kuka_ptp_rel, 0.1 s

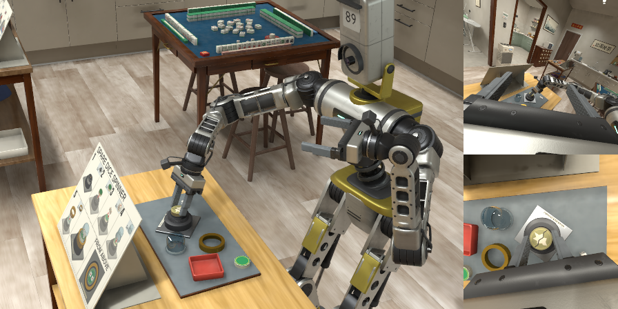R joints 59 44 -63 94 -125 82 46, 541 -233 75, 34 -1 -94, -3 -100 0, 43. L joints 48 32 13 122 -83 84 3, 399 171 467, 44 -90 -7, -89 -44 13, 110. Torso joints 401. Base. Camera 1347 1124 1155, -52 -70 -49, -81 58 3

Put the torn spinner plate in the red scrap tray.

R: PTP_REL {A1 0.60, A2 0.09, A3 0.25, A4 0.35, A5 0.46, A6 0.79, A7 0.02}
R: GRIP(38.4)
